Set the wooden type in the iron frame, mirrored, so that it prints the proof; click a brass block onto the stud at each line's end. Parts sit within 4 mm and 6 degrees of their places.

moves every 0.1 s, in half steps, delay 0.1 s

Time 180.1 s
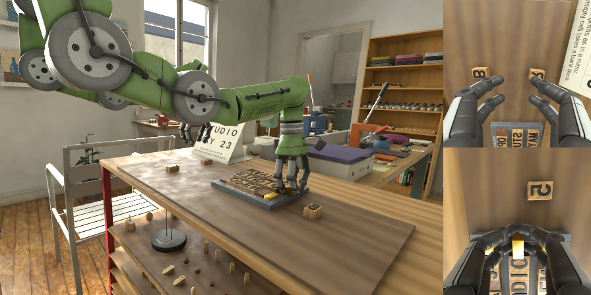C512 R556562411509599491428501430000t519493645i518508644m482516647r482486647e488503370 L481544487500600500573500569043t518529647i518470646m482471647r482529646e421503443

Rt500508496i500490495m500482492r500517492
Rt500510496i500486494m500479491r500520491
Rt500507497i500490496m500481492r500518492
Rt500499501i500500501m500491497r500508497
Rt500496502i500505502m500495499r500504499
R499494497t500496501m500495498
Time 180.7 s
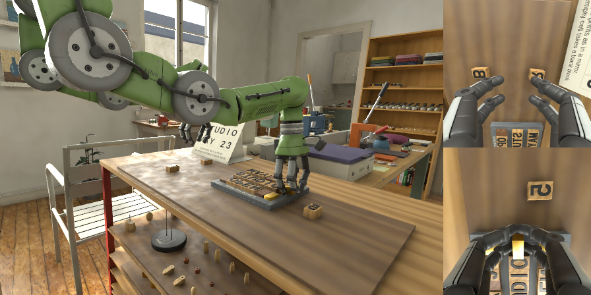C512 R556562411509599491428500430000t519494644i518507644m482515647r482487646e488503370 L481544487500600500573500569043t518529647i518470646m482471647r482529646e421503443

R500490496t500501499i500499499m500491496r500509497
R500482496t500507496i500490495m500483493r500516493
R499472497t500510495i500486493m500480491r500521490
R497468497500496500500i500489495r500520491
R495470491500490500500t500500501i500499500m500490496r500510496
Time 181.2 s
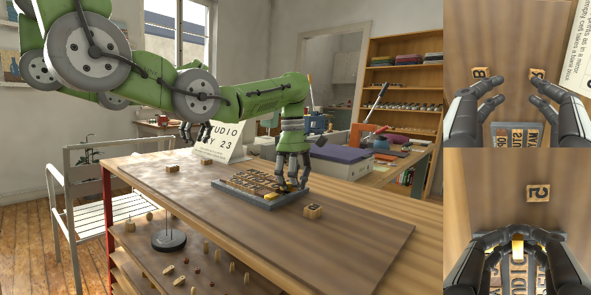C512 R556558411509599491428501430000t519494643i518506643m482515646r482486646e488502370 L481544487500600500573500569043t518529647i518470646m482471647r482529646e421503443

R490480478501474503500t500496502i500505503m500495499r500504499
R483490466502454505500i500505502
R479496455502442505500m500495498r500505498
R479498451502436505500t500505498i500494497m500487495r500513495
R477500450502432505500t500510495i500486493m500480491r500520491
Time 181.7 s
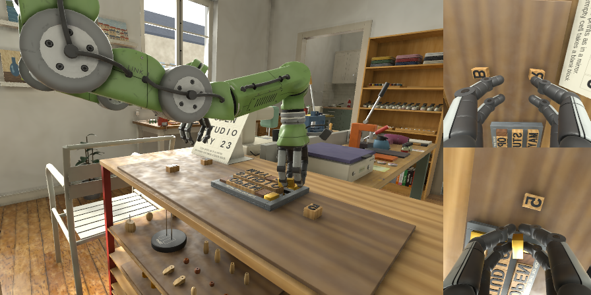C512 R553554404509599495454500411004t519491645i518511645m482516647r482485647e484502364 L481544487500600500573500569043t518529647i518470646m482471647r482529646e421503443

R476500452502432505500t500510496i500486494m500480491r500520491
R478498452499432506500t500504499i500494498m500485494r500515494
R479498451499432506500t500496501i500505502m500496498r500505498
R479500451499432506500t500496501
R476502452497432507500
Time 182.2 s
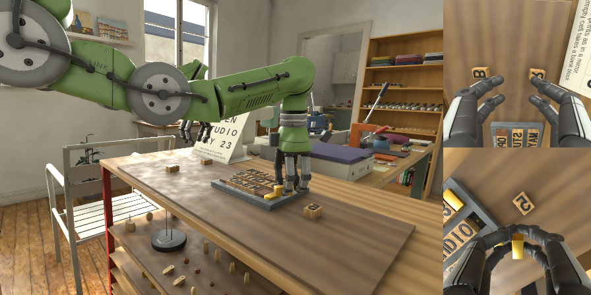C512 R547554391505600501516501401000t519494644i518507644m482515647r482486647e476502355 L481544487500600500573500569043t518529647i518470646m482471647r482529646e421503443

R477512454495436506500t500504498i500494497m500487495r500513495e483484484 Le502502501
R480526458496442505500t500510495i500486493m500480491r500520491
R486536469498456504500m500479491
R490538482499474502500t500504499i500495498m500485494r500515494
R494526493500488500500t500496502i500505503m500495499r500504499
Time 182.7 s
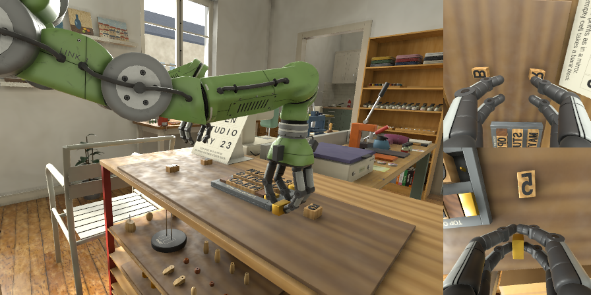C512 R542560379500600500565500424000t519494643i518506643m482515646r482487646e471500350 L481544487500600500573500569043t518529647i518470646m482471647r482529646e421503443

R497508497
Rr500505498
Rt500504498i500494497m500487495r500513495
Rt500510495i500486493m500480491r500520491
Rt500510496m500479491
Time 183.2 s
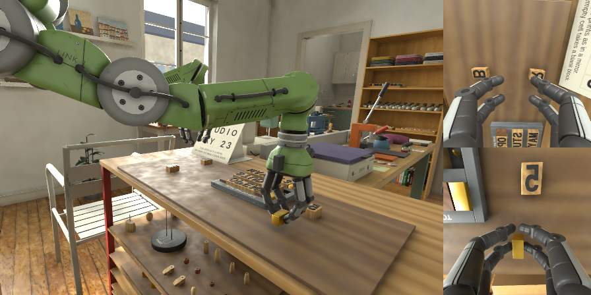C512 R542563378500600500569500428001t519492645i518509645m482516647r482486647e470502349 L481544487500600500573500569043t518529647i518470646m482471647r482529646e421503443

Rt500503499i500495498m500486494r500514494
Rt500496502i500505502m500495499r500504498
R498500499
R498506499m500495498r500505498
R498508499t500503498i500496498m500489495r500511495
R498508499t500509496i500487494m500481492r500519492
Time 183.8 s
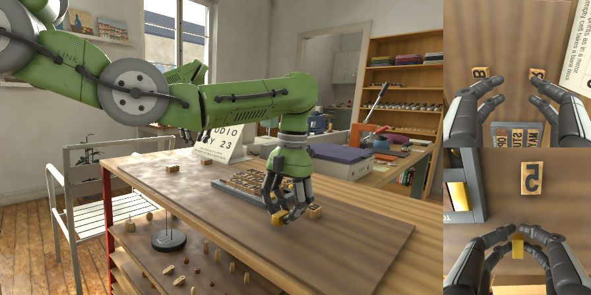C512 R542564378500600500569500428003t519491645i518510645m482516647r482486647e470502349 L481544487500600500573500569043t518529647i518470646m482471647r482529646e421503443

R498506499t500510495i500486493m500480491r500520490
R498504499t500505498i500492497m500483493r500517493
Rt500498501i500503501m500493498r500507498
Rt500496502i500505502m500495499r500505499
Rt500497501
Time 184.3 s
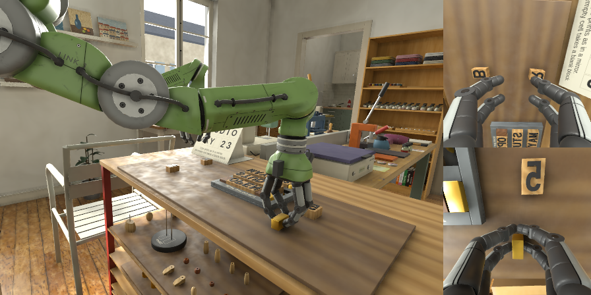C512 R542566378500600500569500428000t519494644i518507643m482515646r482486646e470503349 L481544487500600500573500569043t518529647i518470646m482471647r482529646e421503443

Rt500499500i500501500m500493497r500507497
Rt500497500i500503500m500497498r500504498
Rt500487502i500512502m500506500r500493500
R498500499t500479502i500520502m500515500r500484500
Rt500481501i500519502m500516500r500483500
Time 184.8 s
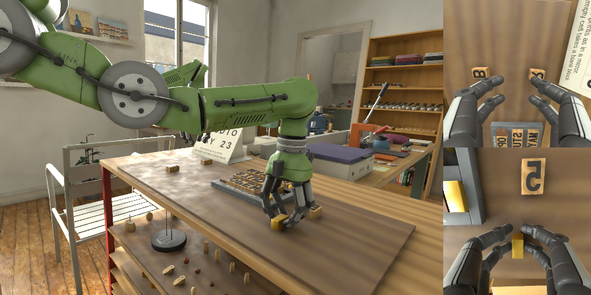C512 R542566378500600500569500428018t519483646i518517646m482519647r482482647e470503349 L481544487500600500573500569043t518529647i518470646m482471647r482529646e421503443

Rm500512500
Rm500505500
R498496499
R498494499
R498488499
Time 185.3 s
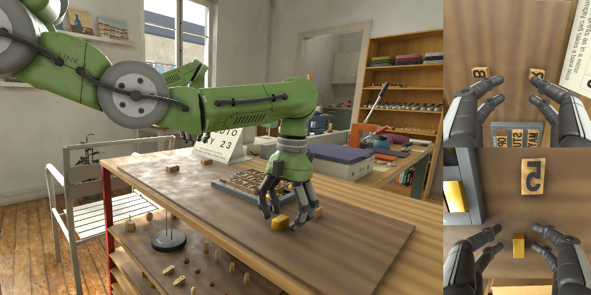C512 R542566378500600500569500428049t519468647i518532647m482532647r482468647e470503349 L481544487500600500573500569043t518529647i518470646m482471647r482529646e421503443

R498480499
R498472499
R498468499
R498476499499506502500
R498488499500516500500
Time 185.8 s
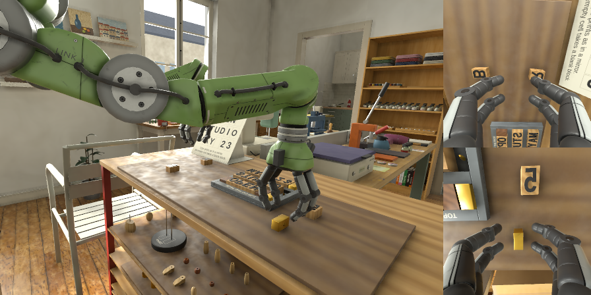C512 R542560378500600500569500427049t519468647i518532647m482532647r482467647e470501349 L481544487500600500573500569043t518529647i518470646m482471647r482529646e421503443

R497496497501532498500
R495498496502546496500
R494498493504556491500
R494496493506560487500
R492496494506562483500
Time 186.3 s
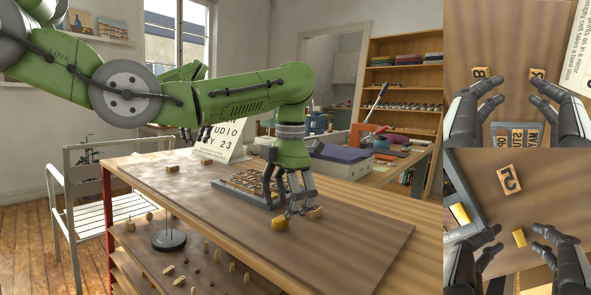C512 R542559377505600502536500407049t519468647i518532647m482532647r482467647e468502348 L481544487500600500573500569043t518529647i518470646m482471647r482529646e421503443

R492496494504562478500
R494494495501562470500
R493494497496562465500
R493496497491562463500e463530490
R493496497488562459500e477528494 Le500494500
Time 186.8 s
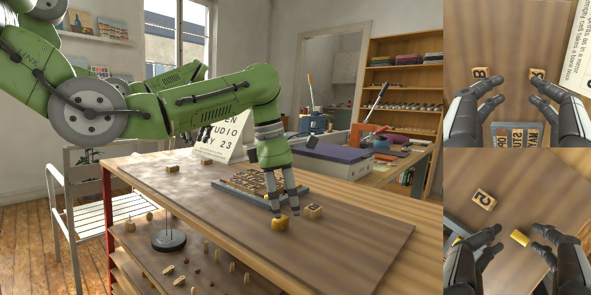C512 R541557376530595493478499402049t519468647i518532647m482532647r482467647e456509344 L481544487500600500573500569043t518529647i518470646m482471647r482529646e421503443

R492498498481562456500e494520504
R496496500473562454500e514510522
R496500500467552456500
R496496500465538457500
R496498498468522465500
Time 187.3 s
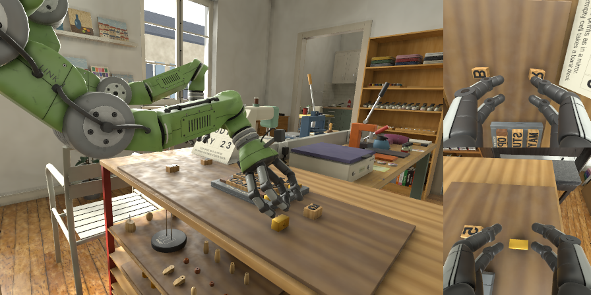C512 R540557375551571451432499427049t519468647i518532647m482532647r482467647e455514347 L481544487500600500573500569043t518529647i518470646m482471647r482529646e421503443

R497498497476508476500
R497498497484500486500
hold
hold
hold
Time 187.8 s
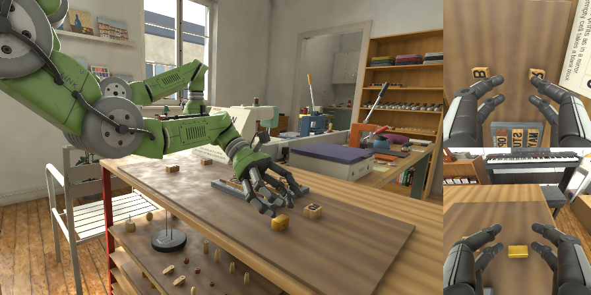C512 R540556374558553438427500431049t519468647i518532647m482532647r482467647e457515351 L480544487500600500573500569043t518529647i518470646m482471647r482529646e421503443

hold
hold
R496504498
R497512497501502498500
R497516497
R499518497
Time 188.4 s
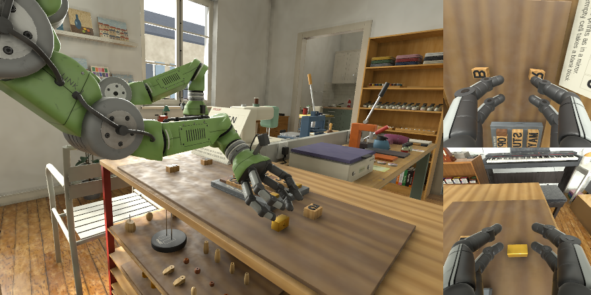C512 R540558374558553438427500432049t519468647i518532647m482532647r482467647e457516351 L481544487500600500573500569043t518529647i518470646m482471647r482529646e421503443

R500518500
R498518499
R498510499
hold
hold
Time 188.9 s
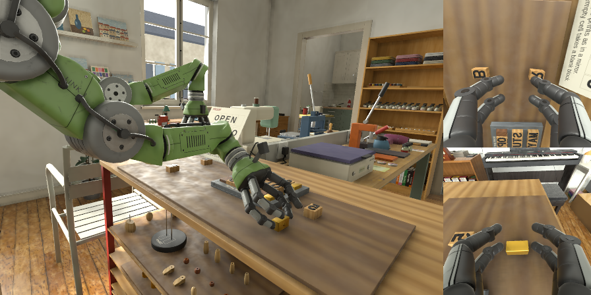C512 R540562374558553438427500432049t519468647i518532647m482532647r482467647e457517351 L481544487500600500573500569043t518529647i518470646m482471647r482529646e421503443

R498500499t500503500i500497500m500497500r500503500
R498502499t500509500i500491500m500491500r500509500
Rt500512500i500487500m500488500r500512500
Rt500512500i500487500m500488500r500512500
Rt500500499i500498499m500497499r500503499
Rt500501498i500496497m500491496r500509496
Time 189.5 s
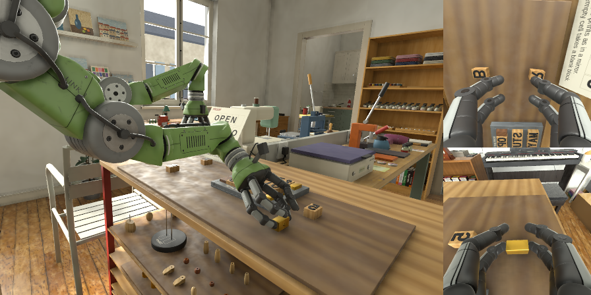C512 R540562374558553438427500432023t519481647i518519647m482526648r482474648e457517351 L481544487500600500573500569043t518529647i518470646m482471647r482529646e421503443

Rt500505497i500490495m500483494r500517494
Rt500510496i500486494m500479493r500521493
R498492499m500480493
R498486499t500503499i500495498
R498478499i500499500
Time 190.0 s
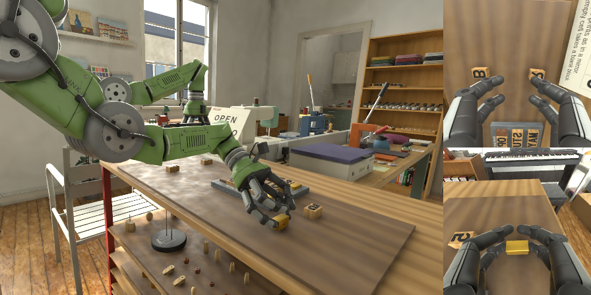C512 R540561374558553438427500432003t519488642i518507640m482525646r482474646e457517351 L481544487500600500573500569043t518529647i518470646m482471647r482529646e421503443

R499472497502500501500
R501472498507500508500
R502480496516500514500
R503490495525500522500
R503496493534500531500
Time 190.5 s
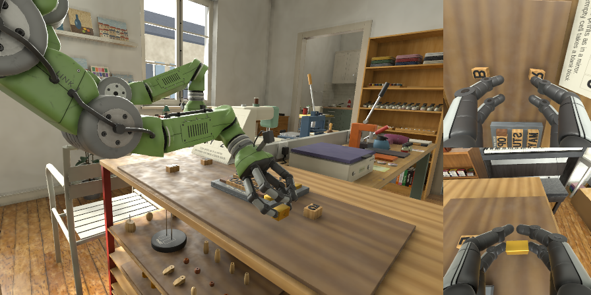C512 R540556374554562443427500432003t519488642i518507641m482525646r482474646e457515350 L481544487500600500573500569043t518529647i518470646m482471647r482529646e421503443

R504498491542500539500
R506500492545500541500
R506502492545500541500
R506502492545500541500
R507504490545500541500
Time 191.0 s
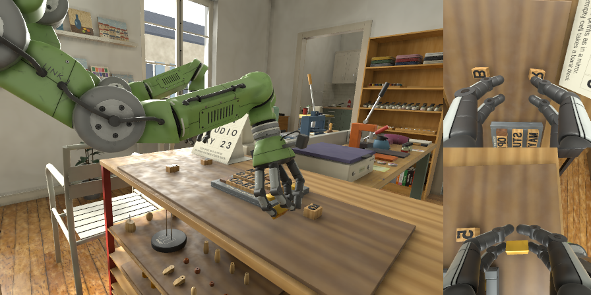C512 R541558372524594475427500432003t519488642i518507641m482525646r482474646e460512348 L481544487500600500573500569043t518529647i518470646m482471647r482529646e421503443

R507504490545500541500
R506500492543500540500
R506494492539500535500
R505492494530500527500
R502496496520500518500
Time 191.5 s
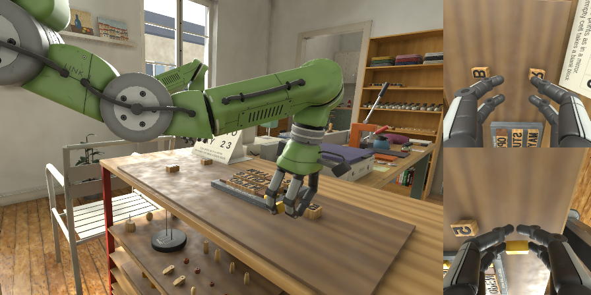C512 R542558371488598513427500432003t519488642i518507641m482525646r482474646e473507347 L481544487500600500573500569043t518529647i518470646m482471647r482529646e421503443

R499514497509500509500
R496530498
R496524498
hold
hold
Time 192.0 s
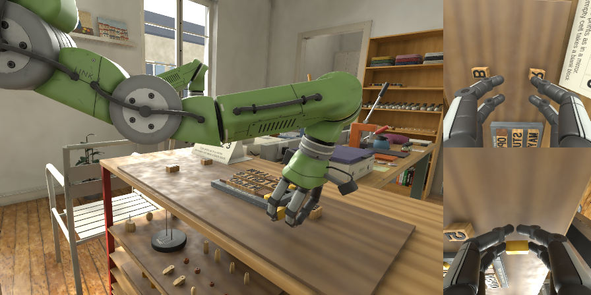C512 R542563371482597519427500432003t519488642i518507641m482525646r482474646e477508346 L481544487500600500573500569043t518529647i518470646m482471647r482529646e421503443

hold
R497498501
hold
R498502499
R498508499
R498512499
R498514499
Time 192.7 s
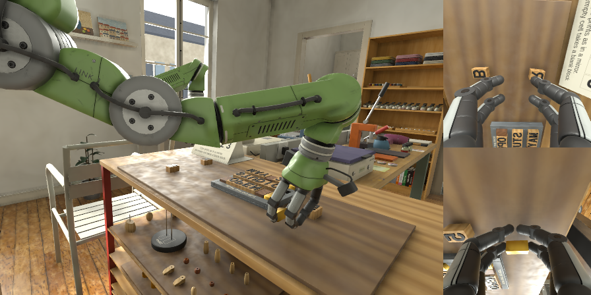C512 R542564371482597519427500432003t519488642i518507641m482525646r482474646e477508346 L481544487500600500573500569043t518529647i518470646m482471647r482529646e421503443

R498510499
hold
hold
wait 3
R497496501
hold
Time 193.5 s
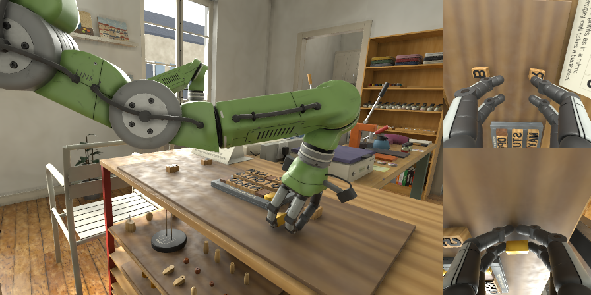C512 R542566371482597519427500432003t519488642i518507641m482525646r482474646e477509346 L481544487500600500573500569043t518529647i518470646m482471647r482529646e421503443

hold
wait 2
R498500499t500497501i500504502m500485495r500516495
Rt500488503i500515504m500496498r500505498
Rt500482504i500523505m500506500r500495500
Rt500484503i500521504m500507500r500493500
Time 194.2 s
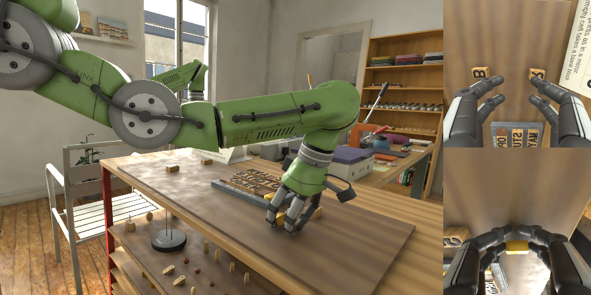C512 R542566371482597519427500432012t519483644i518512643m482526646r482474646e477509346 L481544487500600500573500569043t518529647i518470646m482471647r482529646e421503443

Rt500489501m500507500r500493500
Rt500493500m500504500r500496500
R498498499t500498500i500504500m500501500r500499500
R496482498
R496466498t500501500
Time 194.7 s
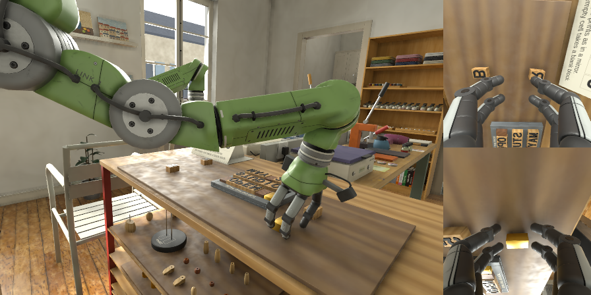C512 R542566371482597519427500432049t519466646i518531646m482533646r482467646e477509346 L481544487500600500573500569043t518529647i518470646m482471647r482529646e421503443

R497458501t500501500
R497460501i500500501
R497474501i500499500
Ri500499500
hold
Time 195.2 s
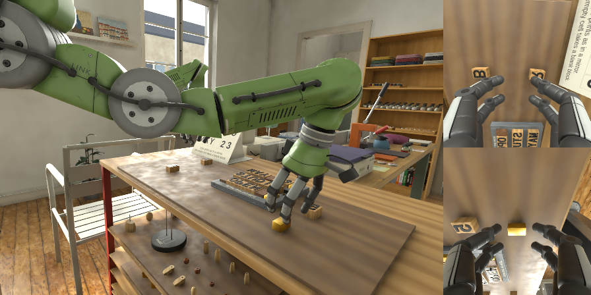C512 R542557371483597519427500432050t519467646i518533647m482533646r482467646e477505346 L481544487500600500573500569043t518529647i518470646m482471647r482529646e421503443

hold
hold
R498492499489500491500t500502500i500498500m500498500r500502500
R498488499479500479500t500504499i500494499m500495499r500506499
R496502498476500476500t500501500i500499500m500499500r500501500
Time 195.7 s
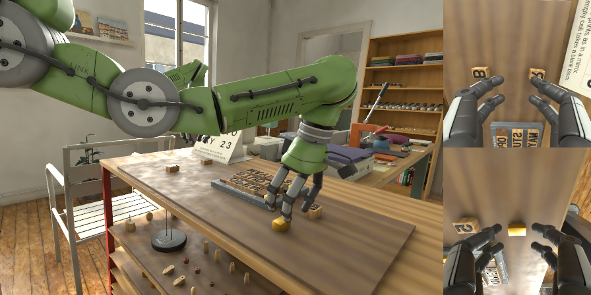C512 R542556371487598514427500432048t519468646i518532646m482532646r482468646e476505346 L481544487500600500573500569043t518529647i518470646m482471647r482529646e421503443

R496520500477500478500
R497518501486500487500m500501501
hold
R499500497498500499500
hold
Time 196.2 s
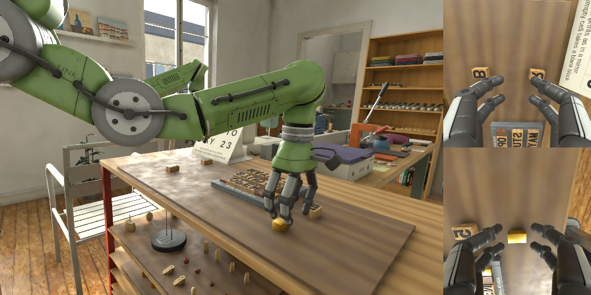C512 R542559371500600501427500432046t519469646i518531646m482531647r482469646e470509347 L481544487500600500573500569043t518529647i518470646m482471647r482529646e421503443

R498498499
R498500499
R498506499
R500512500
R500514500
R500514500
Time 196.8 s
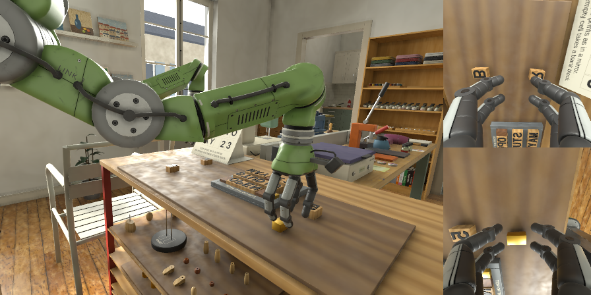C512 R542561371500600500427500432046t519469646i518531646m482531647r482469646e470509347 L481544487500600500573500569043t518529647i518470646m482471647r482529646e421503443

R498514499
R498510499
R496508498
R498508499
R498504499
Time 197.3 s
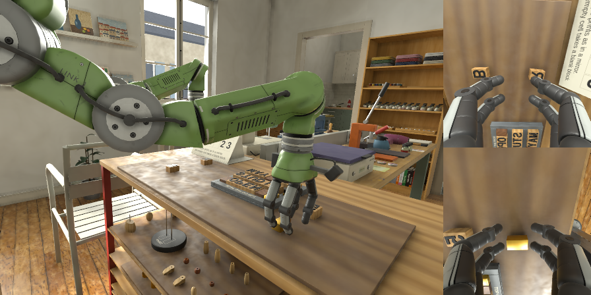C512 R543564371500600500427500432046t519469646i518531646m482531647r482469646e469511347 L481544487500600500573500569043t518529647i518470646m482471647r482529646e421503443

hold
hold
R498500499t500505500i500495500m500494500r500505500
Rt500511500i500489500m500489500r500511500
R498500499t500512500i500488500m500488500r500511500
Rt500505500i500495500m500498499r500501500
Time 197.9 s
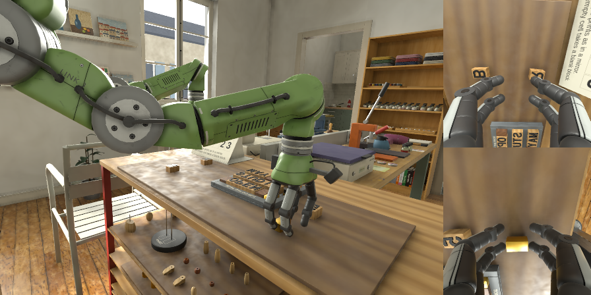C512 R543565371500600500427500432036t519474646i518526646m482526647r482473647e469511347 L481544487500600500573500569043t518529647i518470646m482471647r482529646e421503443

Rt500499499i500498498m500493497r500506498
Rt500502498i500493497m500486495r500513496
Rt500509496i500486494m500479493r500521493
R498496499
R498482499t500505498i500493497
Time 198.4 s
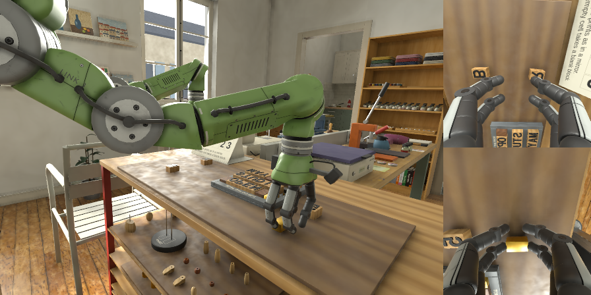C512 R543565371500600500427500432015t519483644i518514643m482525646r482474646e469511347 L481544487500600500573500569043t518529647i518470646m482471647r482529646e421503443

R500466504
R506452525i500500501
R513448548
R519464573t500499500
R524484590
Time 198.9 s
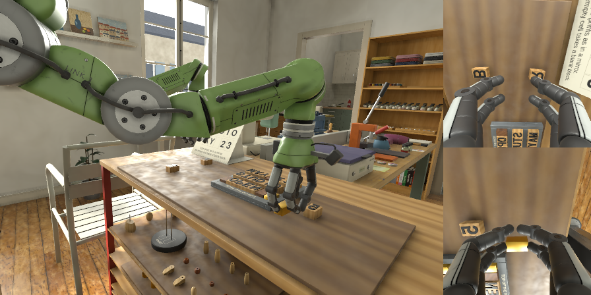C512 R544556376500600500427500432004t519488642i518508641m482525646r482474646e473508349 L481544487500600500573500569043t518529647i518470646m482471647r482529646e421503443

R526494598
R527498598
R525500593
R521504583
R515508562
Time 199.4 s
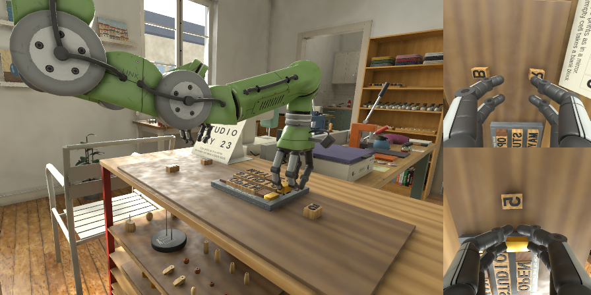C512 R551555402499600499427499432005t519487642i518508641m482525646r482474646e486504363 L481544487500600500573500569043t518529647i518470646m482471647r482529646e421503442

R510510540503500499500
R504506520
hold
hold
hold
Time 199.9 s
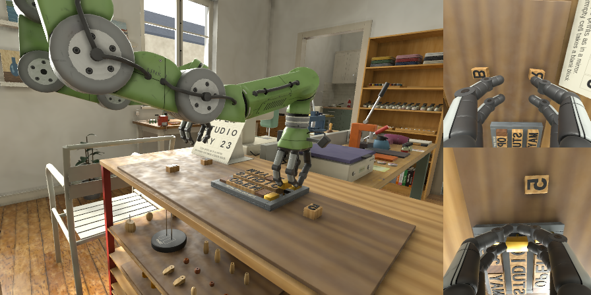C512 R554557412500600500427500432005t519487642i518508641m482525646r482474646e490502369 L481544487500600500573500569043t518529647i518470646m482471647r482529646e421503442

hold
hold
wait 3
R499500497
R499504497
R499508497
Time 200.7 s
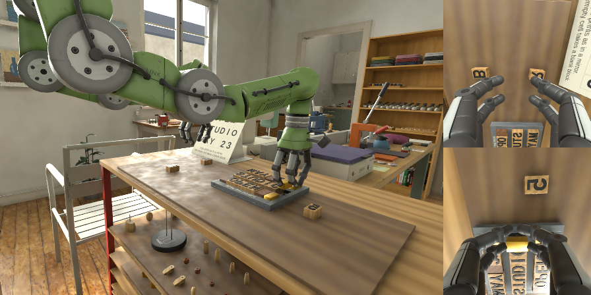C512 R554557412500600500427500432005t519487642i518508641m482525646r482474646e490502368 L481544487500600500573500569043t518529647i518470646m482471647r482529646e421503442

R498512499
R496510500
R495506502
R495506502
R497506501
